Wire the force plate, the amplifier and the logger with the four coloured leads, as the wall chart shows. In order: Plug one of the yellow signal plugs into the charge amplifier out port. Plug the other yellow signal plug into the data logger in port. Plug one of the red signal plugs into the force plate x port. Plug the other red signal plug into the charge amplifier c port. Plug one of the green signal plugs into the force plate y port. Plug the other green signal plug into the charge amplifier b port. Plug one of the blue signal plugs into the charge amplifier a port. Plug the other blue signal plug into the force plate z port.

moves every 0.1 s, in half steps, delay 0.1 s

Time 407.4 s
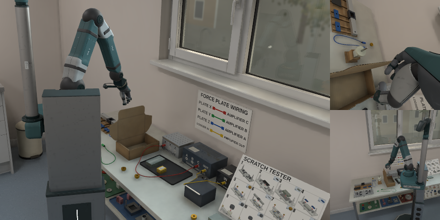C521 R457675715519597489530505595011t517528606i518566608m506543574e418545656

B500500460
R500500500 B500500474
R498500500 B500500488
hold
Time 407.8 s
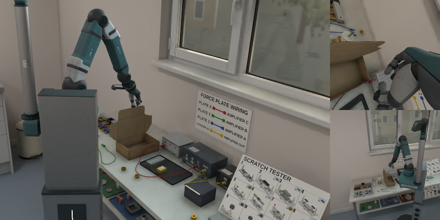C521 R468675708518598487540505592011t517528606i518566608m506543574e422545654

hold
R500500500
hold
hold
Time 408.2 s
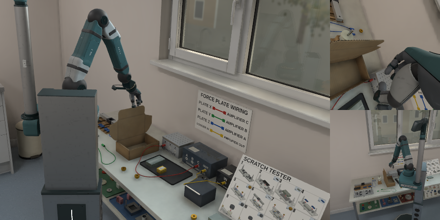C521 R468675708518598487540505592011t517528606i518566608m506543574e422545654

R500480500
R500456500
R500434498
R500416498
